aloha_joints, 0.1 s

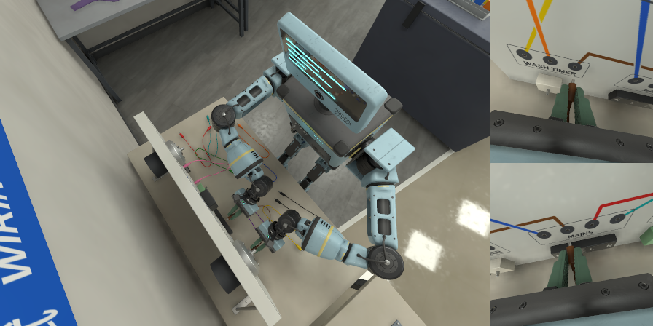R joints 111 3 -104 92 40 -81 100, 570 60 151, 74 0 -67, 0 -100 0, 11. L joints 110 51 -104 119 31 -66 86, 572 225 148, 74 0 -67, 0 -100 0, 12. Torso joints 443. Base. Camera 609 219 1133, -22 -30 -93, -80 60 -1
[1.921, 0.892, -1.818, 2.076, 0.546, -1.145, 1.500, 0.11, 1.941, 0.044, -1.814, 1.608, 0.690, -1.408, 1.746, 0.10, 0.443, 0.000, 0.000, 0.000]

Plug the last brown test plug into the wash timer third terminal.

[1.923, 0.880, -1.812, 2.041, 0.571, -1.127, 1.480, 0.00, 1.940, 0.043, -1.813, 1.605, 0.691, -1.414, 1.750, 0.00, 0.443, 0.000, 0.000, 0.000]
